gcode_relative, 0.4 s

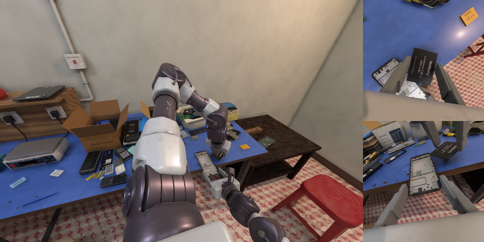R 329 429 12, 0 92 -39, 100 0 0, 75. L 412 518 41, 35 28 -90, 63 -78 0, 57. Camera 78 90 579, 22 80 -55, 96 -27 0

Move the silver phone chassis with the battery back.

T1 G91 G1 X0.0 Y0.0 Z0.0 A0.0 B0.0 C0.0 S68.0
T2 G91 G1 X-23.4 Y1.4 Z3.0 A-0.1 B-0.2 C15.8 S47.6
